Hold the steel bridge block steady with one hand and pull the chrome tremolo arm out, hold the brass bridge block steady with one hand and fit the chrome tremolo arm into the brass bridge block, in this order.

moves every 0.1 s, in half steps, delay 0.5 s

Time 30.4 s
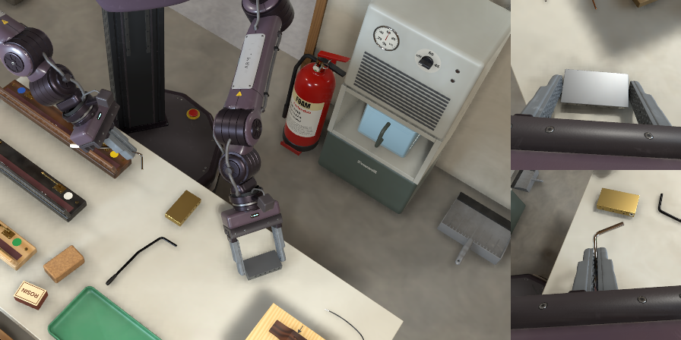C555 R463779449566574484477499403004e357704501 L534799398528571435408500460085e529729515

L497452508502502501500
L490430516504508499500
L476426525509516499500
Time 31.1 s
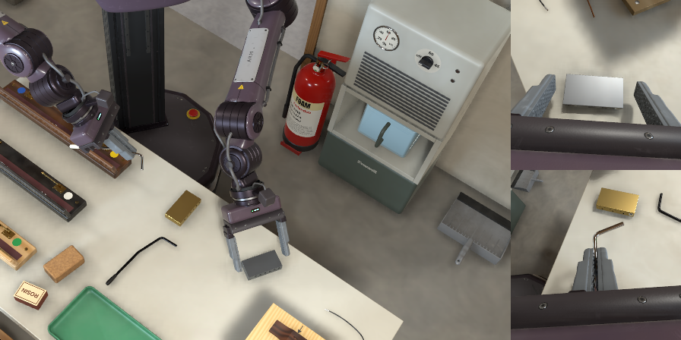C555 R463779449566574484477500403004e357704501 L533793399527572436408500462094e531726515

L455502543518532498500
L457502544518530498500
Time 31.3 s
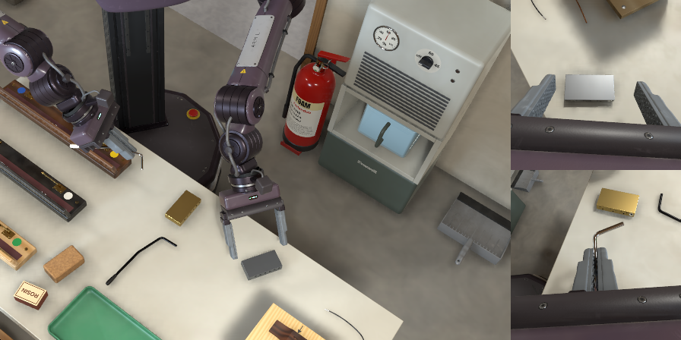C555 R463779449566574484478499403004e357704501 L529785402523574436405502469094e534720517

L455502543517530500500
L454504545519532500500e488488498
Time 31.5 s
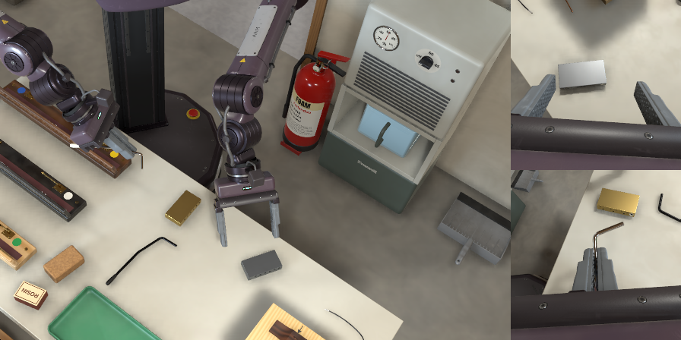C555 R463779449566574484477499403004e357704501 L525784406515578439402504481094e536716518

L457502544520532499500e482486498
L457500544518530498500e480490495
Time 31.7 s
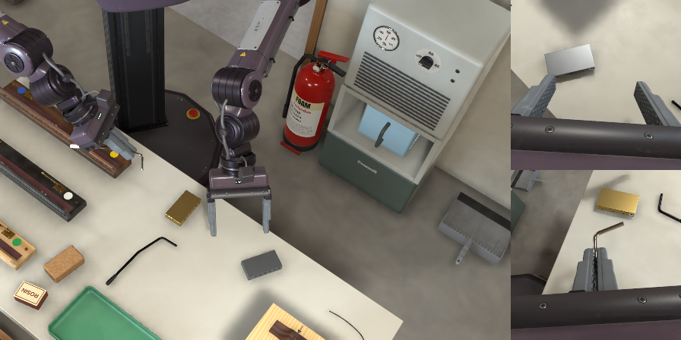C555 R463779449566574484478500403004e357704501 L519785411509582443400506493094e538714519

L456502546518530498500e480494495
L456502546517532500500e477492494
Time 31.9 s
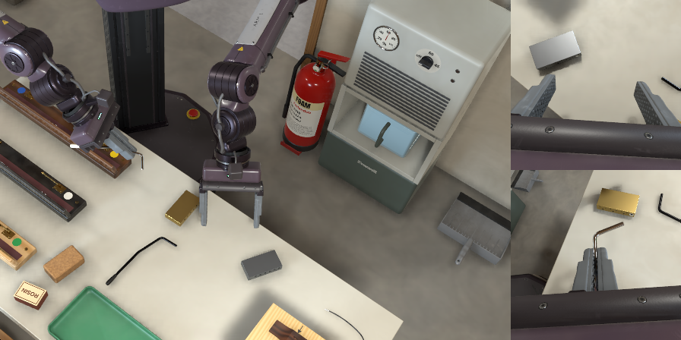C555 R463779449566574484478500403004e357704501 L514785415503585448400507505094e539712520

L461502543517530500500
L464500540515526499500
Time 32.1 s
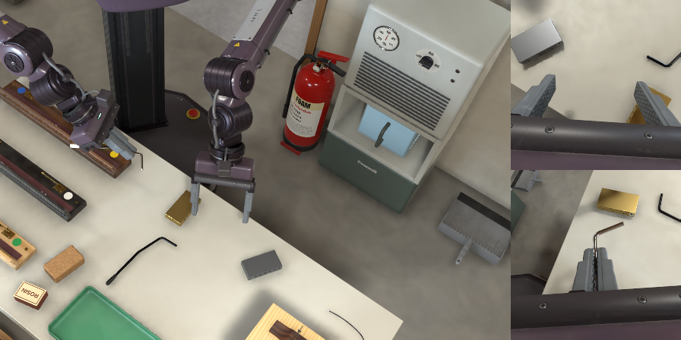C555 R463779449566574484477500403004e357704501 L509786419497589454402506518094e539710520

L472500530513520498500
L482500521509514499500
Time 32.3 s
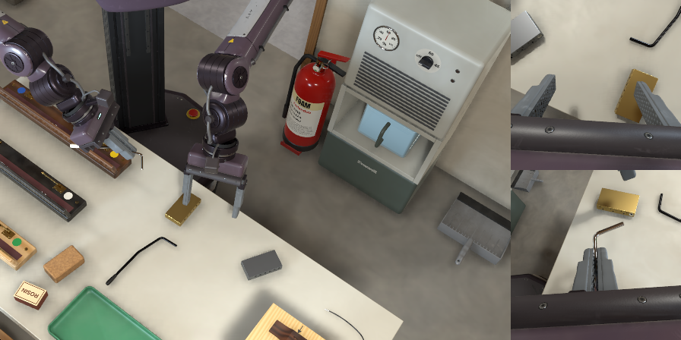C555 R463779449566574484477500403004e357704501 L504786424493592461405505530094e537709520

L491500514504508499500
hold
